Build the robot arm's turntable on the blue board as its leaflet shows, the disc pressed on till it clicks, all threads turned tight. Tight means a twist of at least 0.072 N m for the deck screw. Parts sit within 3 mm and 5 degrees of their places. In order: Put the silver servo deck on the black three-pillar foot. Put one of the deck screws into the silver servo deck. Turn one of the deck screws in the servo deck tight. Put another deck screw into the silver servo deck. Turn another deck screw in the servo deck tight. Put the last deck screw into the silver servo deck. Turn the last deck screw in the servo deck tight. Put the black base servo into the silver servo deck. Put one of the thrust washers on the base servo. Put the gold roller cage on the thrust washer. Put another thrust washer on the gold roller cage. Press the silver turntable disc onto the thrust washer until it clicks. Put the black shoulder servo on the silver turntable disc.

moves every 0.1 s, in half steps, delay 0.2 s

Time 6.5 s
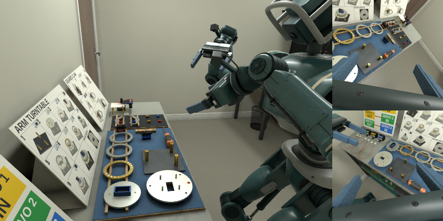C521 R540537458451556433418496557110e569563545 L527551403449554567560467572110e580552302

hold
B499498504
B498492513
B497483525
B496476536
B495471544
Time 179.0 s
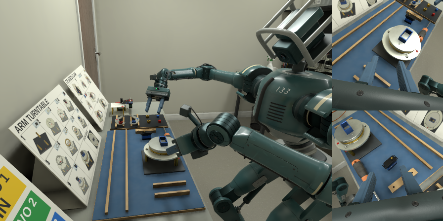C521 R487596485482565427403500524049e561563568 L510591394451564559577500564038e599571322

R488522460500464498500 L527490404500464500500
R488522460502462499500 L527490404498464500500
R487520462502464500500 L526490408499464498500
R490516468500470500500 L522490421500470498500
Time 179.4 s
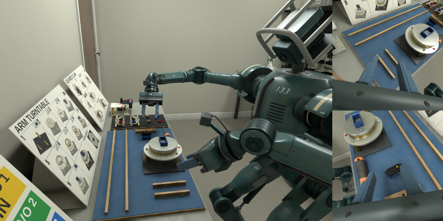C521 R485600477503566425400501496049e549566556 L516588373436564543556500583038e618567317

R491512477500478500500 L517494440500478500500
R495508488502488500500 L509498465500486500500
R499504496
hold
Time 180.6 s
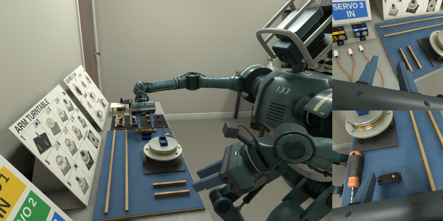C521 R482611469521567429404501472049e539572541 L521586355428564526534500594038e631563316

hold
hold
R500500500500500500460
R500500500500500500460
R500500500500500500460
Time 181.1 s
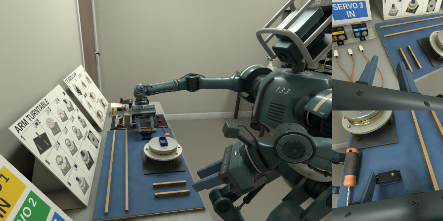C521 R482613469521567429404501472049e539572541 L521586355428564526534500594038e631563316

R500500500500500500460
R500498500
R500486500500502500500
R500468500500506500500
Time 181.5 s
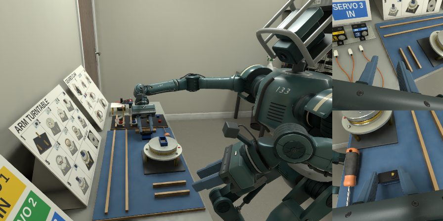C521 R482613469521567429404501472039e539572541 L521586355428564526534500594038e631563316

R498442500500514500500e512468526
R494424499500524500500
R493414496500530500500
R495414495500534500500
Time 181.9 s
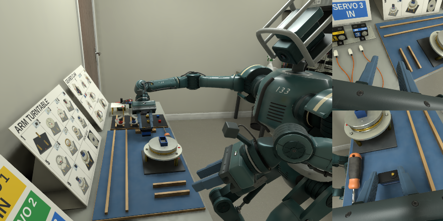C521 R482604469516567427402501480039e541566545 L521586355428564526534500594038e631563316

R499430487500536502500
R504450478498536501500
R510476470498536500500
R513490464500536500500
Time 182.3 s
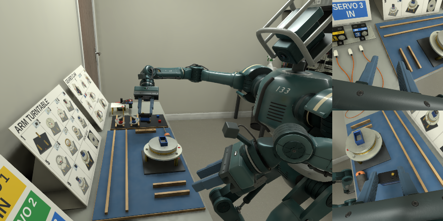C521 R481589468498567426400500502039e544561551 L521586355428564526534500594038e631563316

R516498461500536500500
R517500459498536500500e504468501
R517500459498536500500
R519498459500536500500
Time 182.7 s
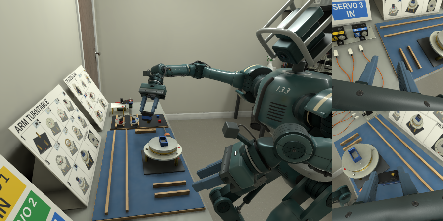C521 R484586459476567430405500532039e548555555 L521586355428564526534500594038e631563316

R518498461500536498500
R518498461499536498500
R518500461499536498500
R520500462500538500500
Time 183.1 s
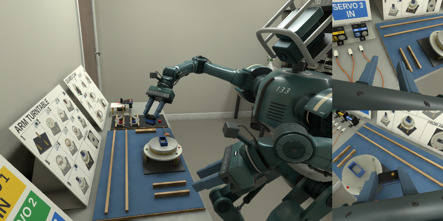C521 R488586451458567439417500556039e546547551 L521586355428564526534500594038e631563316

R518500463500538500500
R518500463500538500500e476476442
R518500463500538500500
R520498464500538500500
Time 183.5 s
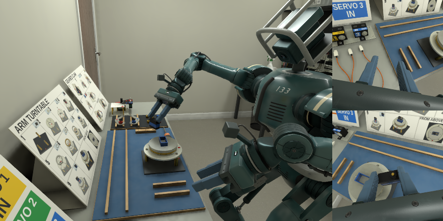C521 R492586444445567451433500575039e543543544 L521586355428564526534500594038e631563316

R520500464498536500500 L500498500
R520500464498536500500
R519502466500536500500
R518504470500532500500e492482419
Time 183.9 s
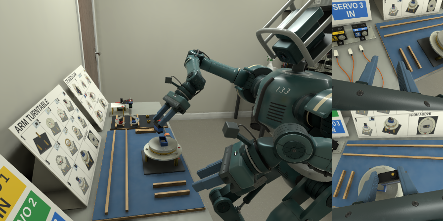C521 R496586436433566467456500590039e537539529 L521586355428564526534500594038e631563316

R514508477500524500500e495490439
R510508484500516500500
R504506493
R502502499500502500500
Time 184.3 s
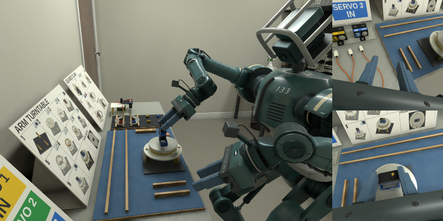C521 R500587429427566485480500598039e535537511 L521586355428564526534500594038e631563316

hold
hold
R500504500
R498508500
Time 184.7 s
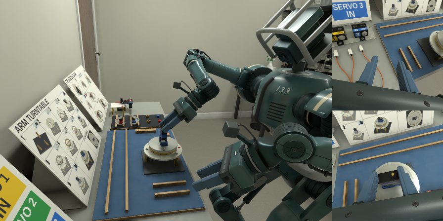C521 R500588429426566486482501598039e535537511 L521586355428564526534500594038e631563316

R498510501500502500500
R500510502
R500508500
R500506500
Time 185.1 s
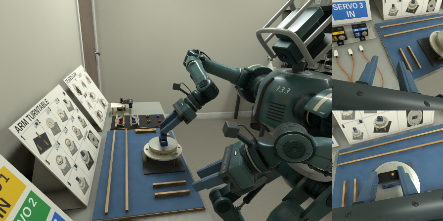C521 R500589429426566487483501599039e534538510 L521586355428564526534500594038e631563316

R500506500
R500508500
R500508500
hold
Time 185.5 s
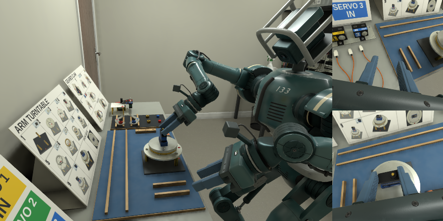C521 R500591429426566487483501599039e534539510 L521586355428564526534500594038e631563316

R500502500
hold
hold
R500506500
R500512500
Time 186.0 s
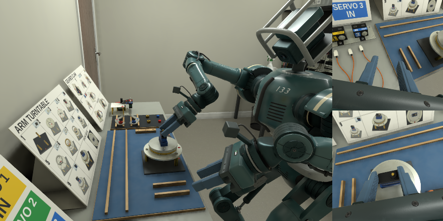C521 R500592429426566487483501599039e534539510 L521586355428564526534500594038e631563316

R500514500
R500510500
hold
R500506500500500500510
